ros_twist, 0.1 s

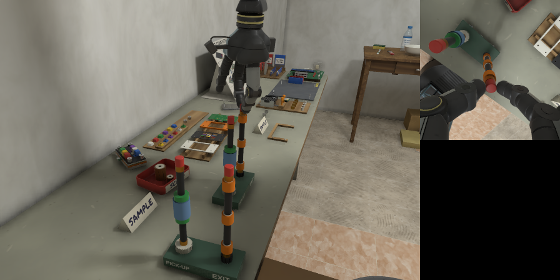R 539 168 244, 5 -3 -100, 77 -64 6, 14, tips 0 -18 176, 30 107 170, 0 19 179, -30 111 168. Camera 180 830 499, 51 -74 -43, -82 -57 0

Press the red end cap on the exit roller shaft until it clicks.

twist: {linear: {x: 0.001, y: -0.004, z: 0.050}, angular: {x: 0.00, y: 0.00, z: 0.00}}
gripper: {position: 0.015}
thumb: {thumb_x: 0.000, thumb_y: -0.010, thumb_z: 0.002}
index: {index_x: 0.000, index_y: 0.000, index_z: 0.000}
middle: {middle_x: 0.000, middle_y: 0.000, middle_z: 0.000}
ring: {ring_x: 0.000, ring_y: 0.000, ring_z: 0.000}
